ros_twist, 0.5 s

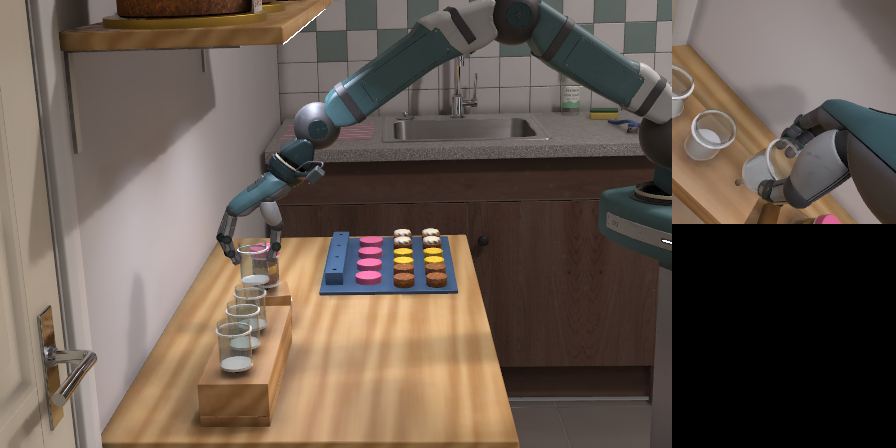R 717 -247 170, 0 0 -100, 93 -37 0, 41, tips 15 19 124, 21 75 125, 4 75 125. Base. Camera 1238 1236 643, -40 -88 -26, -91 42 -3

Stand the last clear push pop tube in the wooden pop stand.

twist: {linear: {x: 0.000, y: 0.000, z: -0.009}, angular: {x: 0.00, y: 0.00, z: 0.00}}
gripper: {position: 0.026}
thumb: {thumb_x: 0.000, thumb_y: 0.000, thumb_z: 0.000}
index: {index_x: 0.000, index_y: 0.000, index_z: 0.000}
middle: {middle_x: 0.000, middle_y: -0.003, middle_z: -0.001}
cmd_vel: {linear: {x: 0.000, y: 0.000}, angular: {z: 0.000}}
